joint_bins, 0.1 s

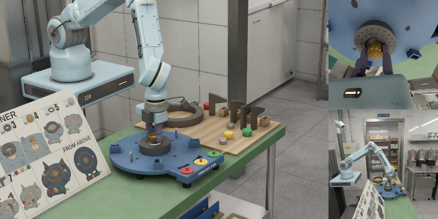R joints 4 54 -21 93 17 44 53, 596 -163 82, 0 0 -100, 97 -23 0, 34. Torso joints 539. Base. Camera 1540 -1277 746, -59 72 -37, 78 62 -4

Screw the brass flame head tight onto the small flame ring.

123 130 117 129 140 132 156 3 128 128 128 128
